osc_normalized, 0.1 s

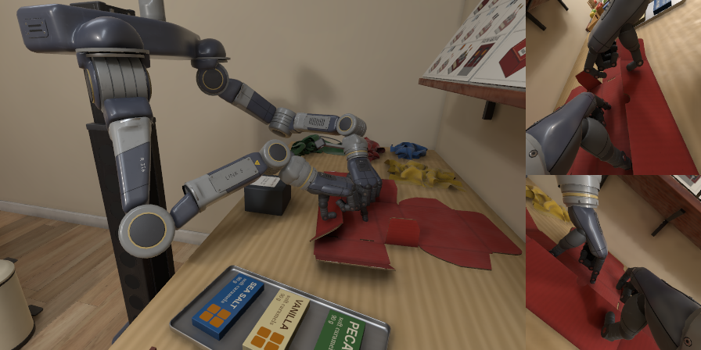R 540 -46 41, 36 8 -93, 90 21 37, 29, tips 16 18 106, 16 78 107, 6 44 74, -10 40 66, -21 39 60. L 566 62 13, 2 0 -100, -39 92 -1, 68, tips 13 11 123, 13 -101 125, 6 -44 70, -10 -41 62, -21 -40 56. Base. Camera 525 -714 378, -27 90 -34, 96 28 -1

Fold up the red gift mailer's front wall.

[0.000, 0.000, 0.000, 0.000, 0.000, 0.000, 0.33, 0.000, 0.000, 0.000, 0.000, 0.000, 0.000, 0.000, 0.000, 0.000, 0.000, 0.000, 0.000, 0.000, 0.000, 0.000, 0.000, 0.000, 0.000, 0.000, 0.000, 0.000, -0.11, 0.000, 0.000, 0.000, 0.000, -0.001, -0.006, 0.000, 0.000, 0.006, -0.003, 0.002, 0.007, 0.000, 0.000, 0.000, 0.000, 0.000, 0.000]
